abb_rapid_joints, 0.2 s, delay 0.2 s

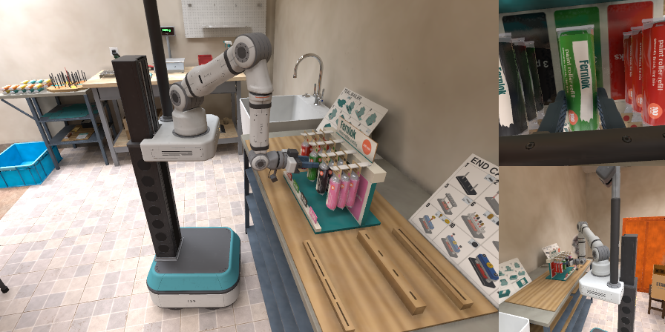R joints 40 55 126 -50 -81 -1, 568 -205 965, 97 17 -17, -18 98 0, 36. Torso joints 606. Base. Camera 316 -1125 1491, 0 86 -51, 100 -1 -1
MoveAbsJ [40.0,55.1,126.0,-50.0,-81.0,-0.8], vmax, fine, tool0;
g_MoveTo 36.1;
Set_torso [606.0];
Set_base [0.0,0.0,0.0];

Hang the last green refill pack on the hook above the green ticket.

MoveAbsJ [40.0,55.0,126.1,-50.0,-81.0,-0.7], vmax, fine, tool0;
g_MoveTo 52.9;
Set_base [0.2,0.0,0.0];
